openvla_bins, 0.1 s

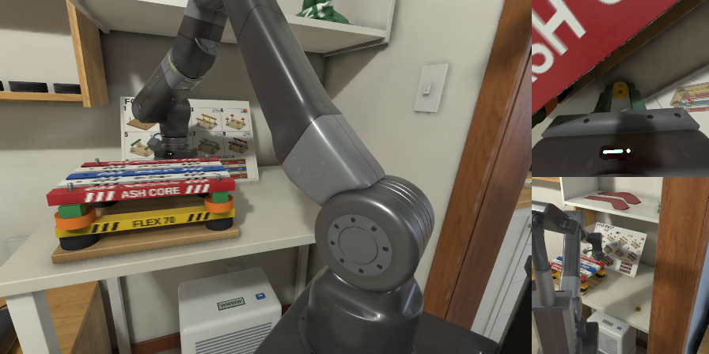R -257 32 752, -4 95 30, -98 -9 16, 29. Base. Camera 286, 4 -95 -30

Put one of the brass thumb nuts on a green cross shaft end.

130 116 124 128 125 127 2 128 128 128
